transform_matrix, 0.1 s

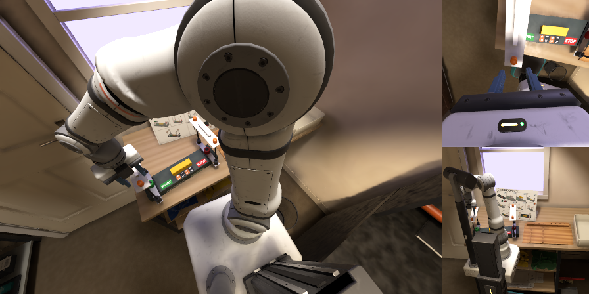R 296 306 315, 0 0 -100, 41 -91 0, 45. Base. Head -23 54. Camera -9 122 776, 54 -23 -81, -39 -92 0
matrix: 0.913 0.408 -0.001 0.296 0.408 -0.913 -0.003 0.306 -0.002 0.002 -1.000 0.315; gripper: 0.045
base: 0.000 0.000 0.000
head: -0.400 0.939

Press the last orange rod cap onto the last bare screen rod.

matrix: 0.913 0.408 -0.002 0.284 0.408 -0.913 -0.004 0.293 -0.004 0.002 -1.000 0.342
